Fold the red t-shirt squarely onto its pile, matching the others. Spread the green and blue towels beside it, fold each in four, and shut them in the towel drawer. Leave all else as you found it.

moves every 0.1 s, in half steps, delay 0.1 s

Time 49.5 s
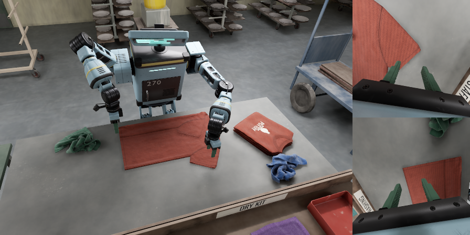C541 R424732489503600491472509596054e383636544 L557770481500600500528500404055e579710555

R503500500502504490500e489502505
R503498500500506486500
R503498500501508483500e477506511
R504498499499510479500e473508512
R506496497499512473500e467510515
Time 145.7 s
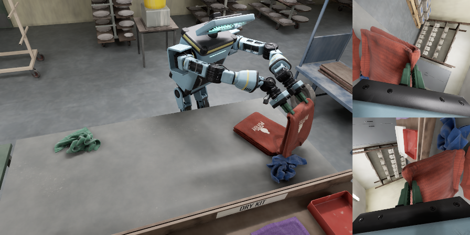C541 R666716508557549434468587538007e559681554 L696717534556549434532413462007e671688648

R466532537510500510500 L468534539510500507500
R466532537508500509500e478490488 L468532539510500507500
R468534539508500506500 L468534536508500509500
R469534537508500506500 L469536534508500509500
R469538534507500507500 L469536534508500506500e511504514
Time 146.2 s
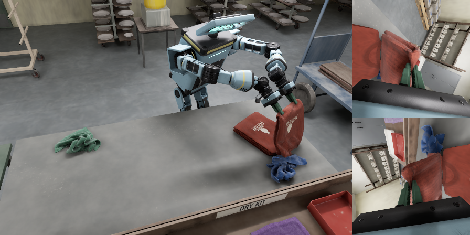C541 R657725519553558438462581544007e553680550 L688727544552559438538419455006e677689654

R469538534507500507500 L469538534508500506500e511502514
R469538534507500507500 L471538536507500507500e511506514
R472538535508500506500 L472538535505500506500
R472536535 L471536533504500504500
R471540533503500503500 L471540533
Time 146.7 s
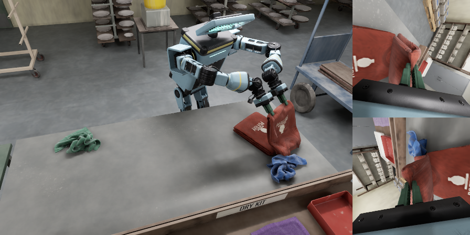C541 R649736528550564442458576549007e548681547 L679737554549565442542424451006e680692658

R472538532503500503500 L471538533503500503500
R471538533503500503500e493506496 L471538533
R472540535503500503500 L472540532504500502500
R474538533504500504500 L472538532504500502500
R472538532 L472538532503500503500e504512507
